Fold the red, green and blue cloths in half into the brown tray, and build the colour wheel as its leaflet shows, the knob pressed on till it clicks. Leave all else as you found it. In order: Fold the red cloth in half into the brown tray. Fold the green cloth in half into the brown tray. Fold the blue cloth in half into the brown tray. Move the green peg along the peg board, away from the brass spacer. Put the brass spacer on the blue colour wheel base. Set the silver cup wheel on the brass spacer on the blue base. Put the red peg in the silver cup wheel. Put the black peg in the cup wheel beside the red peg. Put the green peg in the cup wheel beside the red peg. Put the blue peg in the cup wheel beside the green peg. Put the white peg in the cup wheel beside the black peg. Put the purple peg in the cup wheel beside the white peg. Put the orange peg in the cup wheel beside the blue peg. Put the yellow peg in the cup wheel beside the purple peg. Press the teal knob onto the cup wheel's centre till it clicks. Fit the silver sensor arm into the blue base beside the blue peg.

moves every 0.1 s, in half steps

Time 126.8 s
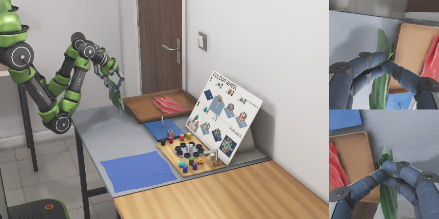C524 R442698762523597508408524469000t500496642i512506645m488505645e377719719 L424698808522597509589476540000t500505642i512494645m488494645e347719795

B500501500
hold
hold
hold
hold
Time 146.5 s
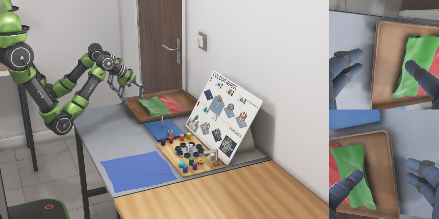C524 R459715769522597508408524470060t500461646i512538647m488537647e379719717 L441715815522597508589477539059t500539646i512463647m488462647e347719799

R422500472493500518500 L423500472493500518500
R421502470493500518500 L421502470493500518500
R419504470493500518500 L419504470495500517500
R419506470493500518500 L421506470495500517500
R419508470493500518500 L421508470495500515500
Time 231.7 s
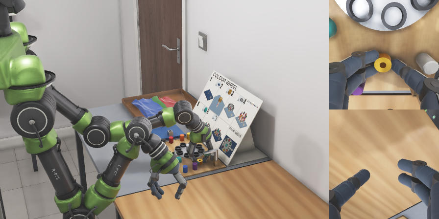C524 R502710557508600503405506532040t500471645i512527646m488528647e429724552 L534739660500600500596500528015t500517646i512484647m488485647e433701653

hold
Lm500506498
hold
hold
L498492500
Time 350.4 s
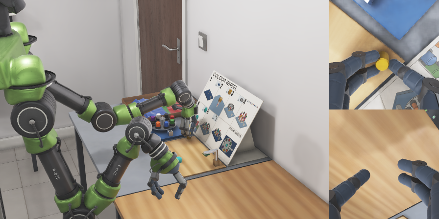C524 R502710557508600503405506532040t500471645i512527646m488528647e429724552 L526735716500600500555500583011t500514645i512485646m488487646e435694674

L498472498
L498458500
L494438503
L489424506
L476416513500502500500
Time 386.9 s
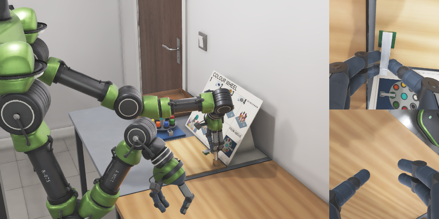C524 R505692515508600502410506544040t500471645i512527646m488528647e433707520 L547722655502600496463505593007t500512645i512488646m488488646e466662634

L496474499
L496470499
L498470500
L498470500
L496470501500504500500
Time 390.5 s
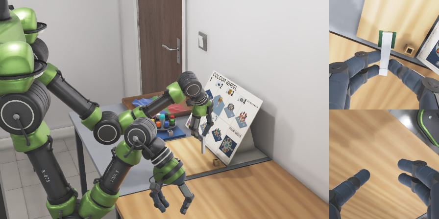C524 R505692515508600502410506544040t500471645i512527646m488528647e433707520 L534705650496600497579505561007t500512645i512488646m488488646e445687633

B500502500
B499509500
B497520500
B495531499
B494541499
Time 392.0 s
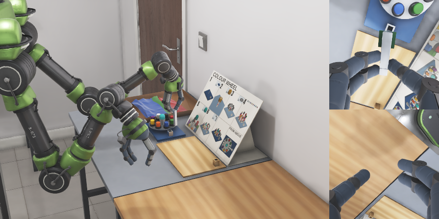C524 R477692583508600502411507544040t500471645i512527646m488528647e405707587 L507705718496600497579505561007t500512645i512488646m488488646e418687700

B493544500
B495535500
B496526500
L499498494 B498515500
hold
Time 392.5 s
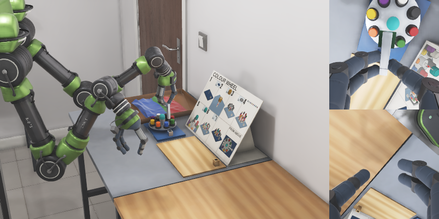C524 R471692599508600502411507544040t500471645i512527646m488528647e399707603 L501705734496600497579505561007t500512645i512488646m488488646e412687716

hold
hold
hold
hold
hold
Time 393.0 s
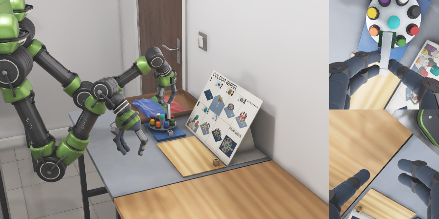C524 R471692598508600502411506544040t500471645i512527646m488528647e399707603 L501705733496600497579505561007t500512645i512488646m488488646e412687716

hold
hold
hold
hold
L499498496500502500500
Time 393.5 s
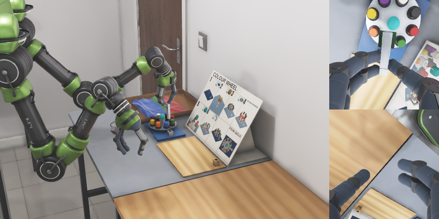C524 R471692598508600502411506544040t500471645i512527646m488528647e399707603 L501705733496600497579505561007t500512645i512488646m488488646e412687716

L499498494500504500500
L502500489500508500500
L502500487500510500500
L504500487500510500500
L502500487500510500500
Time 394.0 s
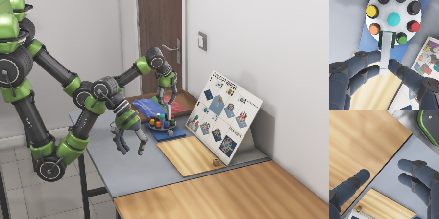C524 R471692598508600502411506544040t500471645i512527646m488528647e399707603 L502705731495600498582505556007t500512645i512488646m488488646e412687716

L502502487500510500500
L502504487500512500500
L502504487500512500500
L502504487500512500500
L502506487502512500500
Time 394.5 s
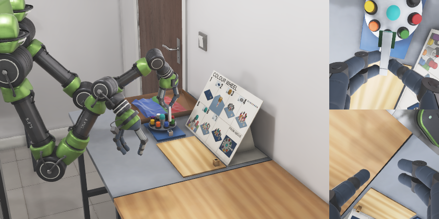C524 R471692598508600502411506544040t500471645i512527646m488528647e399707603 L503706728495600498587505549007t500512645i512488646m488488646e412687715

L502508489502514500500
L500508490500514500500
L501508492500510498500
L499510494500506498500
L499510494
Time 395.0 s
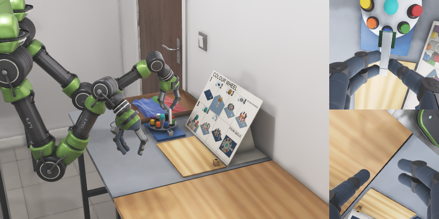C524 R471692598508600502411506544040t500471645i512527646m488528647e399707603 L503709726495600499591505542007t500512645i512488646m488488646e411688714

L499510494500504500500
L499510496
L497512496
L498512498500502500500
L498512498
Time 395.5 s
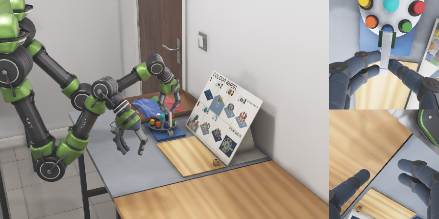C524 R471692598508600502411506544040t500471645i512527646m488528647e399707603 L503712725495600499592505540007t500512645i512488646m488488646e410688714

L498512498500502500500
L498514498500502500500
L498514500
L498512500
L498510500
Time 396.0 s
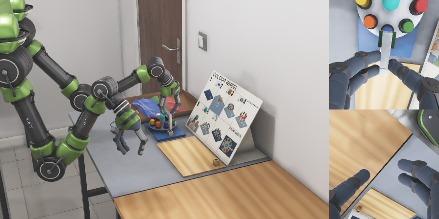C524 R471692598508600502411506544040t500471645i512527646m488528647e399707603 L504715725495600500592505539007t500512645i512488646m488488646e409689714

L498508500
hold
hold
Lt500489496m500510496
hold
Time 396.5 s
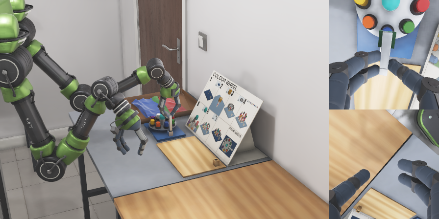C524 R471692598508600502411506544040t500471645i512527646m488528647e399707603 L504716725495600499592505539007t500512645i512488646m488488646e409689714

hold
hold
L496498501
hold
L494500501
hold
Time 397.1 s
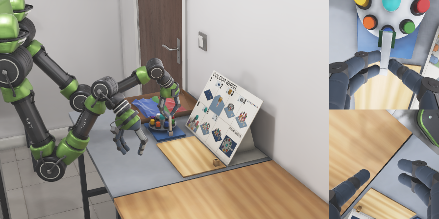C524 R471692598508600502411506544040t500471645i512527646m488528647e399707603 L503716725495600499592505539007t500512645i512488646m488488646e409690714

L496500501
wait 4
L498500500
L498502500
hold
L498502500
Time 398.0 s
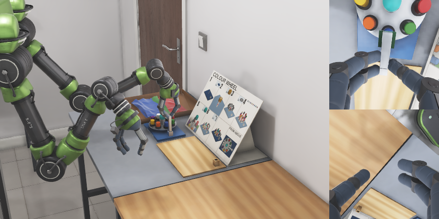C524 R471692598508600502411506544040t500471645i512527646m488528647e399707603 L503717725495600499592505539007t500512645i512488646m488488646e408690714

L498502500
L498504500
hold
L498502500
L498502500
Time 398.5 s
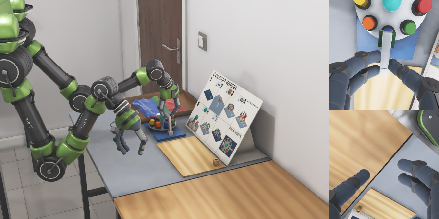C524 R471692598508600502411506544040t500471645i512527646m488528647e399707603 L503718725495600499592505539007t500512645i512488646m488488646e408690714

L498504500
hold
L496502501
hold
hold
hold
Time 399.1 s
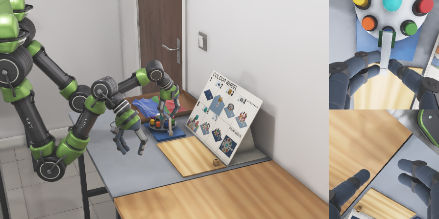C524 R471692598508600502411506544040t500471645i512527646m488528647e399707603 L503719725495600499592505539007t500512645i512488646m488488646e408690714

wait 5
L498500500
L498502500
L498506500
L498506500
L498506500
L498506500
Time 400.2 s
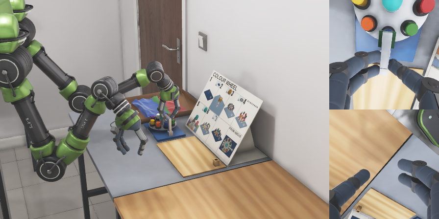C524 R471692598508600502411506544040t500471645i512527646m488528647e399707603 L503720725495600499592505539007t500512645i512488646m488488646e407690714

L498506500
L498506500
L498504500
L498504500
L498504500
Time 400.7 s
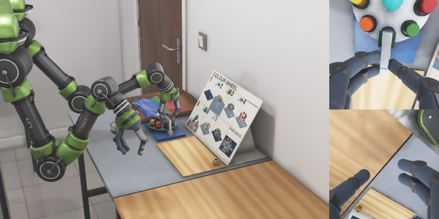C524 R471692598508600502411506544040t500471645i512527646m488528647e399707603 L503721725495600499592505539007t500512645i512488646m488488646e407691714

L498506500
L498506500
L498506500
L498504500
L498506500
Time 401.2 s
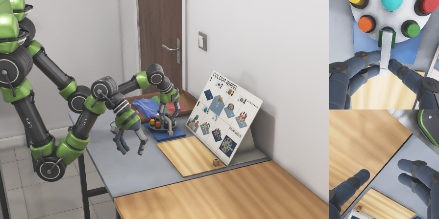C524 R471692598508600502411506544040t500471645i512527646m488528647e399706603 L503723725495600500592505539007t500512645i512488646m488488646e407691714

hold
L498498500
hold
hold
hold
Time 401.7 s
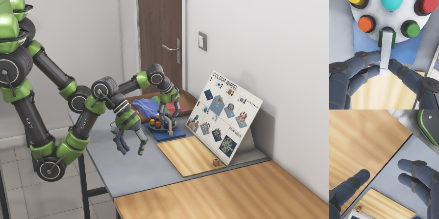C524 R471692598508600502411506544040t500471645i512527646m488528647e399707603 L503723725495600499592505539007t500513645i512489646m488489646e407691714

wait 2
L498500500
L498504500
L496508501
L496512501
hold
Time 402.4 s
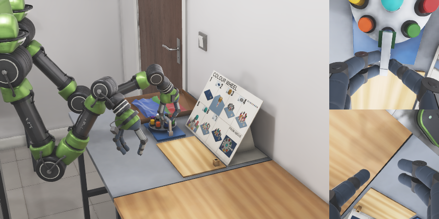C524 R471692598508600502411507544040t500471645i512527646m488528647e399706603 L503723725495600500592504539007t500512645i512489646m488489646e407691714

hold
hold
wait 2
L498510498
hold
hold
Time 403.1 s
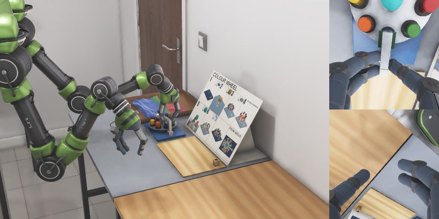C524 R471692598508600502411506544040t500471645i512527646m488528647e399706603 L503723725495600500592504539007t500512645i512489646m488489646e407691714

hold
L496510501
hold
hold
L498500500
Lt500491497i500507498m500507498
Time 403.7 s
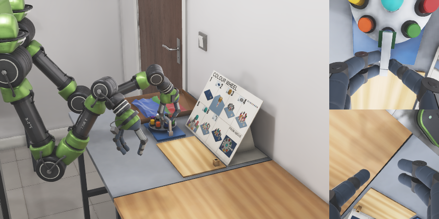C524 R471692598508600502411506544040t500471645i512527646m488528647e399706603 L503723725495600500592505539007t500513645i512489646m488489646e407691714

L498502500t500497499i500502499m500502499
Lt500501500i500499500m500499500
Lt500502500i500498500m500498500
Lt500503500i500497500m500497500
Lt500504500i500496500m500496500
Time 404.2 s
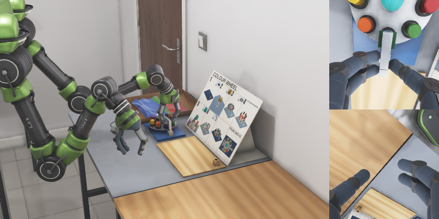C524 R471692598508600502411506544040t500471645i512527646m488528647e399707603 L503724725495600499592505539012t500515645i512486646m488486646e407691714

Lt500511500i500490500m500490500
Lt500509500
hold
hold
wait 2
L498492500t500501500i500499500m500499500
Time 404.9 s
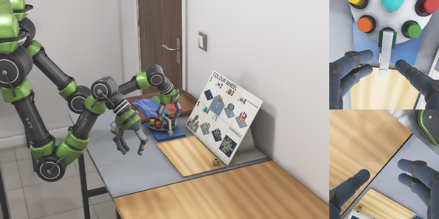C524 R471692598508600502411506544040t500471645i512527646m488528647e399707603 L503724725495600499592505539031t500525645i512476646m488476646e407691714

L498484498t500502500i500498500m500498500
L498470498
L498456500t500504500i500496500m500496500
L496446501500496498500t500503500
L493440503499492496500t500504500i500496500m500496500
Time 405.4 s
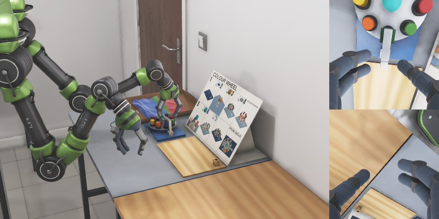C524 R471692598508600502411506544040t500471645i512527646m488528647e399707603 L503717725495600499592504539038t500528645i512473646m488473646e408690714

L487438506501486496500t500503500i500497500m500497500
L481438510501484496500t500504500i500496500m500496500
L478442510501484496500
L476448511501486496500t500503500i500497500m500497500
L478460510502488498500
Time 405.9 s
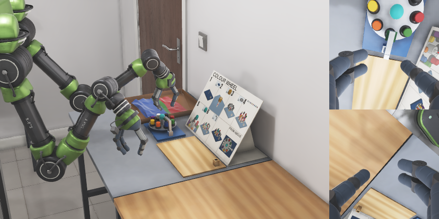C524 R471692598508600502411506544040t500471645i512527646m488528647e399707603 L500704727499600500587501549047t500533645i512469647m488468646e409690714

L483472509
L491484506500496500500i500499500
hold
hold
hold
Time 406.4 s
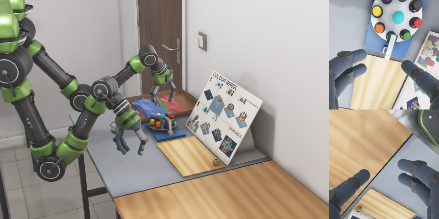C524 R471692598508600502411506544040t500471645i512527646m488528647e399707603 L498701728500600500585500552049t500534645i512467646m488468646e409689714

L490498500500498498500t500501500i500499500m500499500
L482496499t500502500i500498500m500498500
L463492499501496496500
L449488497503494493500t500503500i500497500m500497500
L428484495502490491500m500497500
